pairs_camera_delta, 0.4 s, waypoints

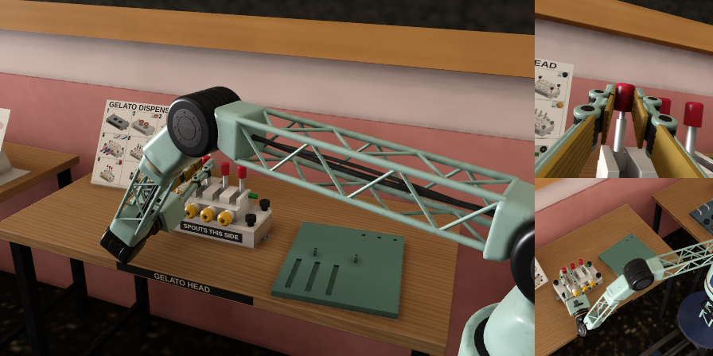R -186 -36 1521, 52 -58 62, 84 24 -48, 23. Base. Camera 765, 2 -92 -40

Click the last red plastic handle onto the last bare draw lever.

position x=+0 y=+2 z=+3 rotation rx=-0.3 ry=-0.4 rz=+0.1 grip=-9 | base forward=+0 left=+0 turn_left=+0.0
